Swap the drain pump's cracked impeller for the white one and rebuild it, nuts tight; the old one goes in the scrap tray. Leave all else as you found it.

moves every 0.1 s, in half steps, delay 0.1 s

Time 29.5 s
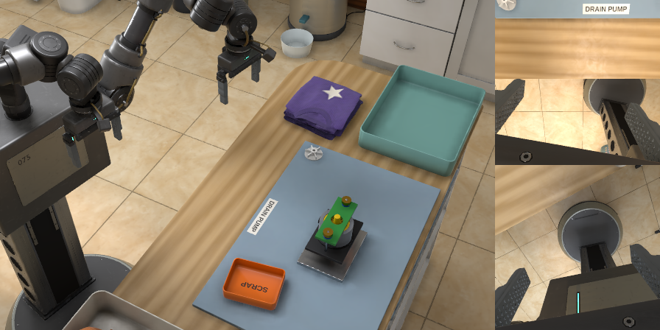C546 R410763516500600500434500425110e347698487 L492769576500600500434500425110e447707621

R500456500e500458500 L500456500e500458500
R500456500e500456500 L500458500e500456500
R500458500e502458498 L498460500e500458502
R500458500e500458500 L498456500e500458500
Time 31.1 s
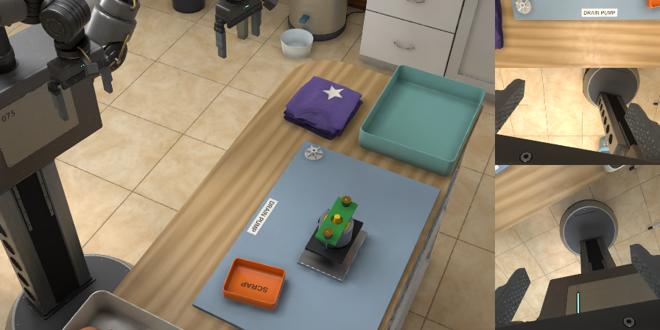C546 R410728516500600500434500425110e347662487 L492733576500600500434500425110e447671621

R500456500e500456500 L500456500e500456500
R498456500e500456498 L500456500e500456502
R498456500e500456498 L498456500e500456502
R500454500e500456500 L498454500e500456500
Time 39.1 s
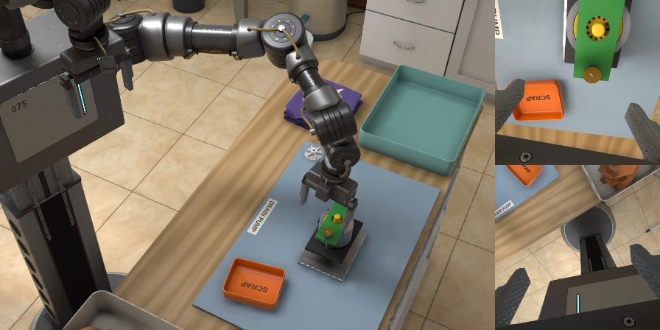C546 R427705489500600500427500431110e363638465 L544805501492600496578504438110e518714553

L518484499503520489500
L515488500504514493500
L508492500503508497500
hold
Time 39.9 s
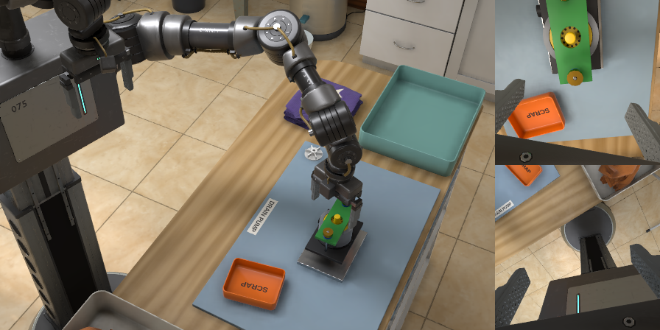C546 R427705489500600500427500431110e363638465 L548802500500600500567500426110e517710549

L493554498500504500460
L495560497500502500460
L495558497500502500463
L498552499
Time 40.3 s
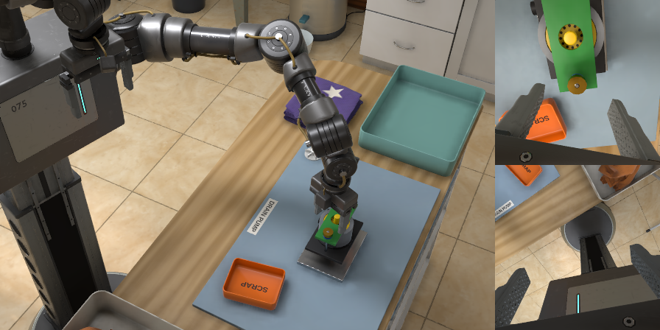C546 R427705489500600500427500431110e363638465 L547812500500600500565500424063e517716548

L500548500
L500534500
L500522500
L500510500
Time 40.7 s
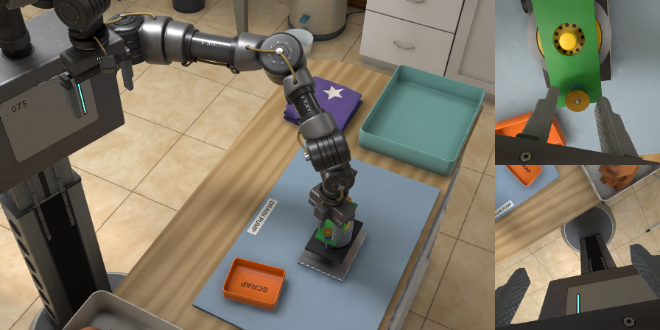C546 R427705489500600500427500431110e363638465 L547822500500600500565500424040e517722546

hold
hold
L498500501499500498460
hold
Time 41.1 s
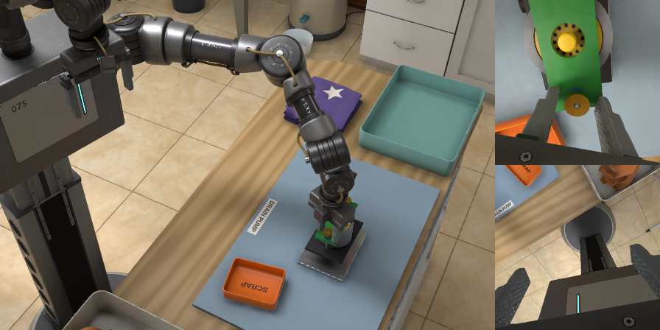C546 R427705489500600500427500431110e363638465 L547823500500600500565500424040e517723546

L500500500
hold
hold
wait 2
L500498500500452500500
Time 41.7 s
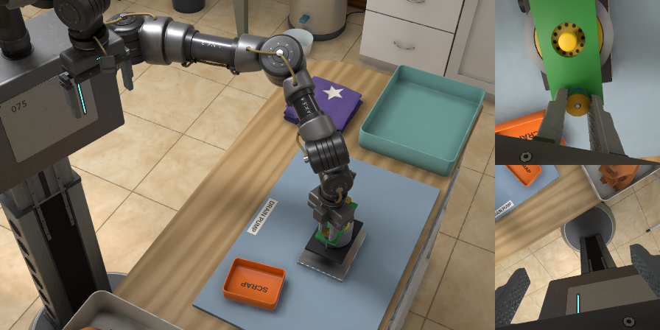C546 R427705489500600500427500431110e363638465 L547824500501600500565499424023e517723546

L500498500498406501500
L500498500498384501500
L500498500498382501500
L500498500498382501500
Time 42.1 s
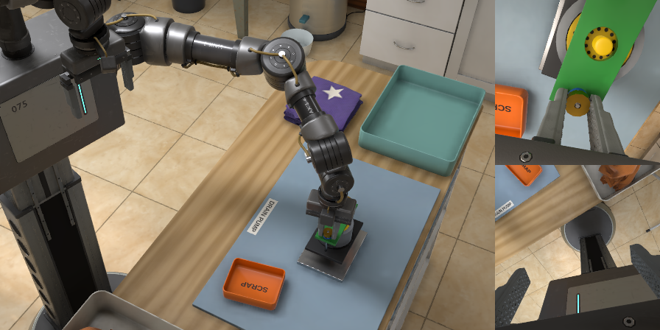C546 R427705489500600500427500431110e363638465 L547824500501600500599499487023e518728548

L500498500498382501500
L500498500498382501500
L500498500498384501500
L500498500498382501500e503506501
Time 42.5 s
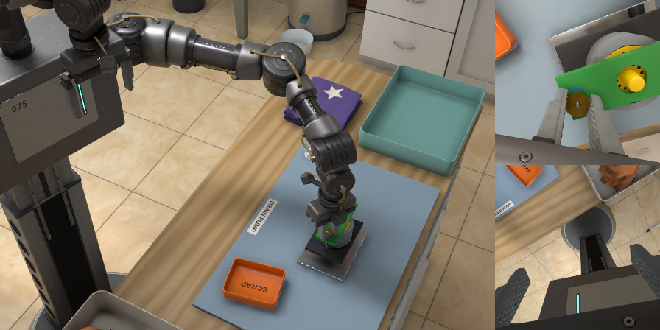C546 R427705489500600500427500431110e363638465 L547824500501600500582500557023e518731549

L500498500498382501500
L500498500498384501500e503498501
L499498498498382501500
L499498498500382500500e498496501
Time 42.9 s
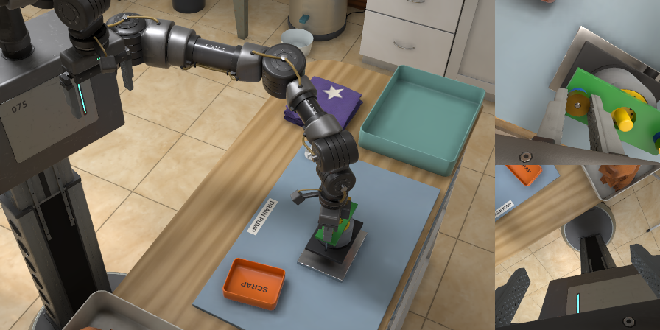C546 R427705489500600500427500431110e363638465 L547824500500600500512500599023e518733549

Re500500500 L499498498500382500500e500492500
L499498498499384498500
L499498498499382498500e499496502
L499498498498384499500e503496503
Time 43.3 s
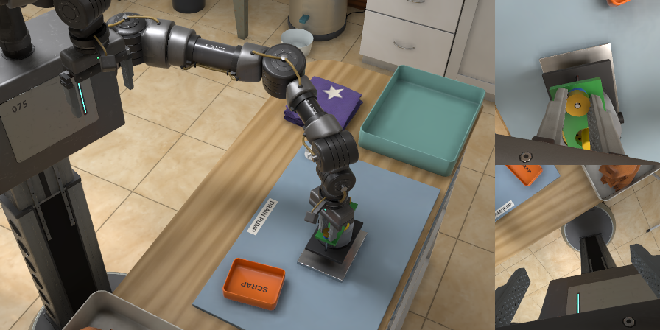C546 R427705490500600500427500431110e362638465 L547823500500600500434500575023e518733549

L499498498498382499500e503500503
L499498498498382499500e503498503
L499498498498382501500e501494502
L499498498500384500500
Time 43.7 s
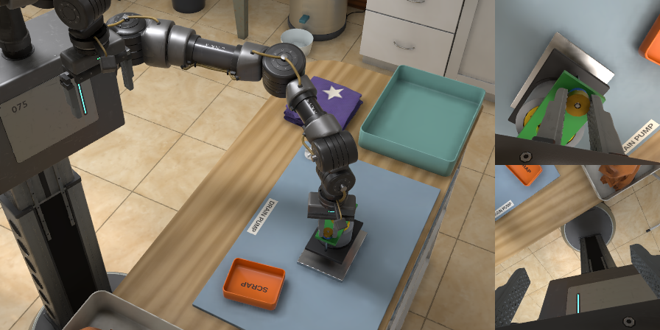C546 R427705490500600500427500431110e363638465 L547823500500600500400500500023e518732549

L499498498500382500500e498500501
L499498498498382499500
L499498498498382499500e503496503
L499498498498384501500
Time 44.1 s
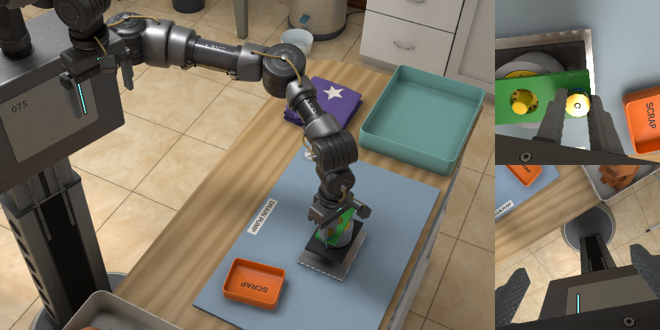C546 R427705489500600500427500431110e363638465 L547823500501600500441500419023e518733549

L499498498500390500500
L499498498500430500500
L499498498498472501500
hold
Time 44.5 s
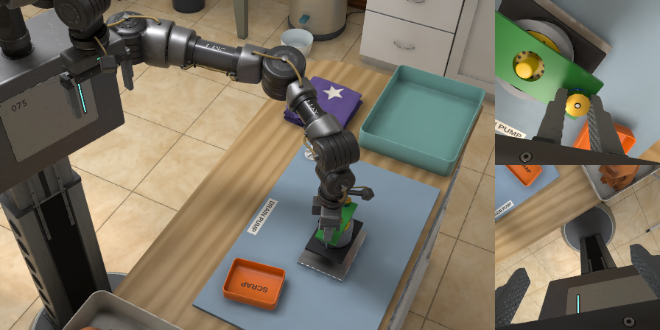C546 R427705490500600500427500431110e363638465 L547823500500600500489500401023e518734549

hold
L500498500500548500510e500482500
L499498498500596500500
L499498498500618500500
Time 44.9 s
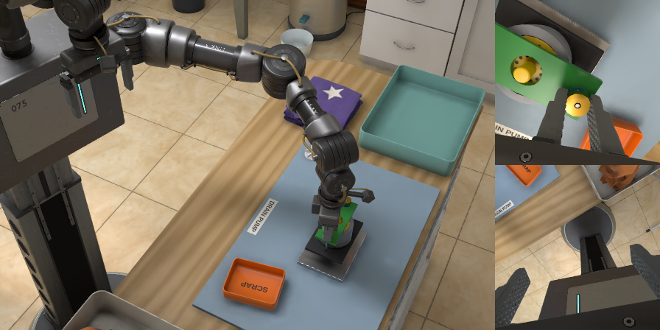C546 R427705490500600500427500431110e363638465 L547823500500600500469500405023e518733549

L499498498500620500500
L501500502500620500500
L501500502500620500500e502476493
L500498500500618500500
